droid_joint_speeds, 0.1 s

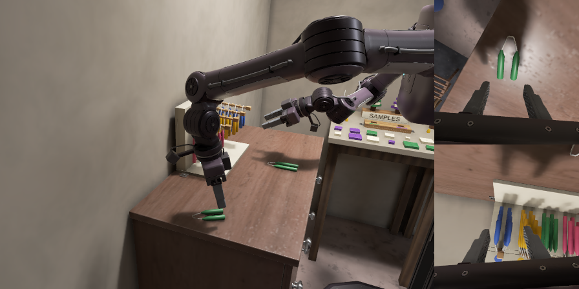R joints 24 41 -70 121 53 -62 11, 521 -113 134, 86 0 -50, -12 97 -21, 53. L joints 94 38 -120 62 -73 26 -35, 535 321 64, -19 -12 -97, 52 -86 0, 53. Torso joints 790. Base. Camera 301 953 501, 33 -86 -40, -93 -37 3

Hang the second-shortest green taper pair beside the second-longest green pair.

[0.69, 0.18, -0.66, 0.18, -0.25, -0.75, -0.98, 0.52, 0.01, 0.02, 0.01, 0.03, 0.00, -0.01, 0.01, 0.52, -0.001, 0.000, 0.000, 0.00]
